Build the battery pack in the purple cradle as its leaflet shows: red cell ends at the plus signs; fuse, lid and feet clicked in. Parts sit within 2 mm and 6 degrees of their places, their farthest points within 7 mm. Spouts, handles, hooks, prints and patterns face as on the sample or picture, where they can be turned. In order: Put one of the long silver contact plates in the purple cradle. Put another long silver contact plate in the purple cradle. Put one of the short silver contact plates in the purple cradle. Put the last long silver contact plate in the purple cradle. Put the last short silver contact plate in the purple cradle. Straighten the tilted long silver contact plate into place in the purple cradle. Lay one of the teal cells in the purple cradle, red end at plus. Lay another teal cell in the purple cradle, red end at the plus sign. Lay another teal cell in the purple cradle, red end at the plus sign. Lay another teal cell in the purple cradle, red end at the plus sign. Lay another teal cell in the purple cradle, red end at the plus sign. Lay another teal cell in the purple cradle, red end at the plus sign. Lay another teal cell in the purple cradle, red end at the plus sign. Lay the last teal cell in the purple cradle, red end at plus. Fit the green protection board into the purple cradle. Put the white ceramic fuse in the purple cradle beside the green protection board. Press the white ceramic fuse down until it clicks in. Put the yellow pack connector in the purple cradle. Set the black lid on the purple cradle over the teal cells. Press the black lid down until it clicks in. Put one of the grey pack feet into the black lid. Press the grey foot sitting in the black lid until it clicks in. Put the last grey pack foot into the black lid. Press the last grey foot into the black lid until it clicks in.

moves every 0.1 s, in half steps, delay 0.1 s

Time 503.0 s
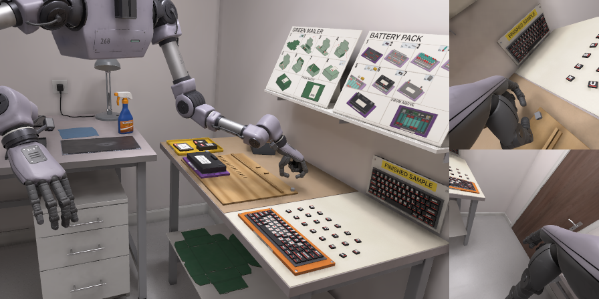C518 R419591420500600500582500443096t515488623i526605624m505606625r484606622l460602603e325518462 L574634576503600500400503493010t515471608i522436609m505457574r489460566l473462560e474572606

L503526497
hold
L498502501499500498500
L498502501
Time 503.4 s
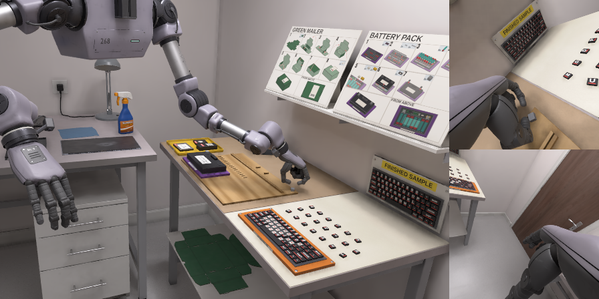C518 R419591420500600500582500443096t515488623i526605624m505606625r484606622l460602603e325518462 L574637576503600500400503493010t515471608i522436609m505457574r489460566l473462560e475571605

hold
L500504500
L499514498
L497522497
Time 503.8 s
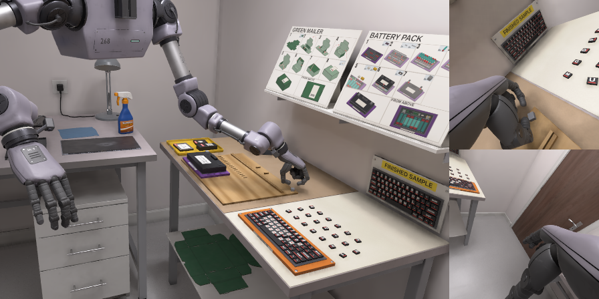C518 R419591420500600500582500443096t515488623i526605624m505606625r484606622l460602603e325518462 L574638576503600500400503493010t515471608i522436609m505457574r489460566l473462560e475571605

L499522498
L500516500498500501500
hold
hold
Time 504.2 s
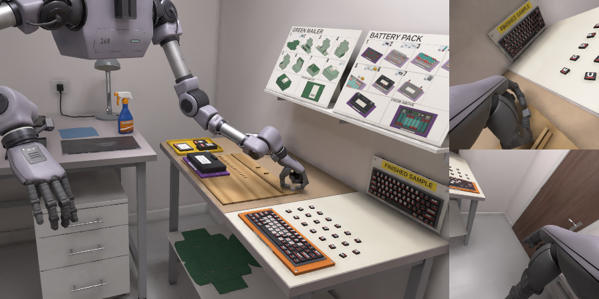C518 R419591420500600500582500443096t515488623i526605624m505606625r484606622l460602603e325518462 L574642576502600499400502493010t515471608i522436609m505457574r489460566l473462560e476570604

hold
Lt500497500i500502500
Lt500494500i499505500
hold
Li499505500
Li499505500
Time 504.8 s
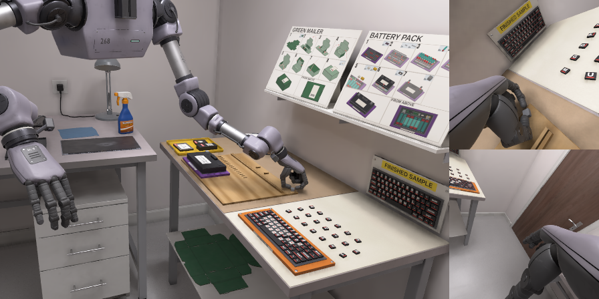C518 R419591420500600500582500443096t515488623i526605624m505606625r484606622l460602603e325518462 L574642576502600499400502493003t515466608i522440610m505457574r489460566l473462560e476570604

Lt500499500i499505500
Lt501502499i500501499
Lt501498498i500502497m500500498r500500498l500500498
Lm500500497r500500497
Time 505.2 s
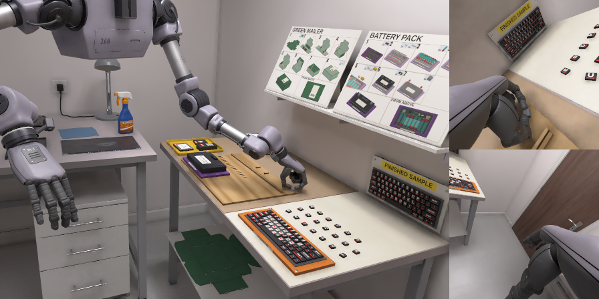C518 R419591420500600500582500443096t515488623i526605624m505606625r484606622l460602603e325518462 L574641576502600499400502493002t515467608i522443610m505457574r489460566l473462560e476570604

Lt500496499i499504498m500500497l500500497
Lm500500497r500500497
L500494500m500500497r500500497l500500498
L498486501i500504499m500500497l500500498
